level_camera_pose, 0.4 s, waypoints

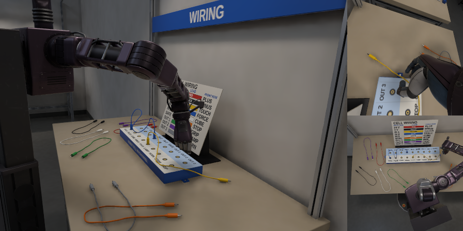R 69 351 885, 18 88 44, 0 45 -89, 12, tips 14 22 91, 14 57 91, 6 36 62, -8 34 56, -18 33 50. Base. Camera 481, 1 25 97, 100 -3 0
R517588471518588544500545411012t500500500i500500500m500500500r500500500l500500500 B500500500

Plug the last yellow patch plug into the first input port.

R537603468546588509505507400013i500501500
